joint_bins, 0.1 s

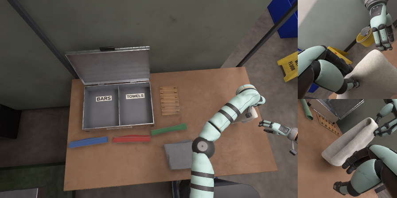R joints 102 96 -118 127 21 -2 70, 456 -241 962, 24 24 -94, 67 66 34, 28, tips 13 19 104, 18 60 105, 3 59 105. L joints 97 13 -52 50 119 -79 -11, 561 -151 1063, 2 -11 -99, -9 99 -11, 3, tips 13 -25 105, 19 -42 105, 3 -41 106. Torso joints 238. Base. Camera 339 402 1891, 34 -4 -94, -9 -100 0

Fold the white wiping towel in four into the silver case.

128 128 128 128 128 128 128 89 128 128 128 128 128 128 128 128 128 127 129 128 130 127 128 128 0 128 128 128 128 128 128 128 128 128 128 128 128 128
